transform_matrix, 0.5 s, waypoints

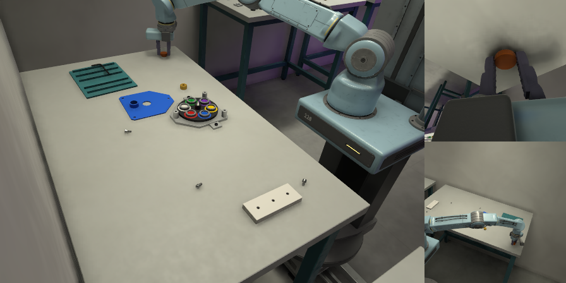R 416 -613 18, 0 0 -100, 87 -50 0, 27. Base. Camera 924 502 543, -44 -65 -62, -85 52 6
matrix: 0.498 0.867 0.002 0.416 0.867 -0.498 -0.001 -0.613 0.000 0.002 -1.000 0.018; gripper: 0.027
base: 0.000 0.000 0.000

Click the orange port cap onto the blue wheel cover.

matrix: 0.498 0.867 0.002 0.523 0.867 -0.498 -0.001 -0.478 0.000 0.002 -1.000 0.055; gripper: 0.018
